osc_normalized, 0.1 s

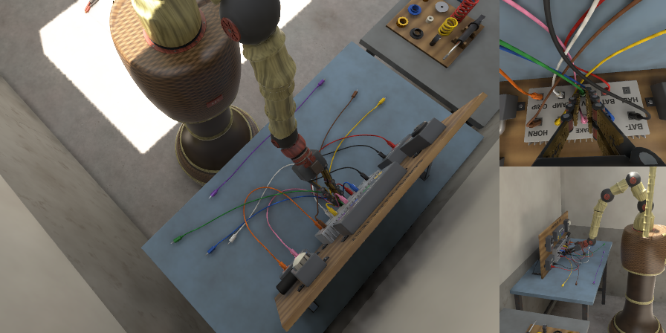R 680 161 82, 86 19 -48, -19 98 3, 12. Base. Camera 679 -135 1046, -25 12 -96, 55 83 -4

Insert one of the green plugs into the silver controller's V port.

[-0.004, 0.000, 0.003, 0.000, -0.004, -0.002, 0.64, 0.000, 0.000, 0.000]
